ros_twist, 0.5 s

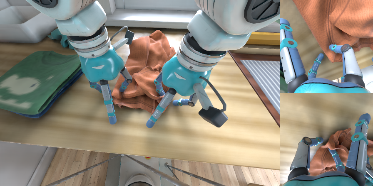R 286 -78 13, 4 7 -100, 61 79 8, 25, tips 0 -20 123, 92 0 112, 0 18 122, -96 0 108. L 313 71 13, 1 -7 -100, 12 -99 7, 24, tips 0 19 122, 96 0 108, 0 -18 122, -92 0 112. Base. Head 0 56. Camera 148 0 241, 56 0 -83, 0 -100 0

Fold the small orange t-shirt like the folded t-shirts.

right_twist: {linear: {x: 0.000, y: 0.000, z: 0.000}, angular: {x: 0.00, y: 0.00, z: 0.00}}
right_gripper: {position: 0.000}
right_thumb: {thumb_x: 0.000, thumb_y: 0.052, thumb_z: -0.023}
right_index: {index_x: -0.019, index_y: 0.000, index_z: 0.015}
right_middle: {middle_x: 0.000, middle_y: -0.071, middle_z: -0.036}
right_ring: {ring_x: 0.015, ring_y: 0.000, ring_z: 0.012}
left_twist: {linear: {x: -0.001, y: -0.002, z: 0.002}, angular: {x: 0.00, y: 0.00, z: 0.00}}
left_gripper: {position: 0.000}
left_thumb: {thumb_x: 0.000, thumb_y: -0.046, thumb_z: -0.020}
left_index: {index_x: -0.015, index_y: 0.000, index_z: 0.011}
left_middle: {middle_x: 0.000, middle_y: 0.057, middle_z: -0.028}
left_ring: {ring_x: 0.017, ring_y: 0.000, ring_z: 0.016}
cmd_vel: {linear: {x: 0.000, y: 0.000}, angular: {z: 0.000}}
head: {pan: 0.00, tilt: 0.00}
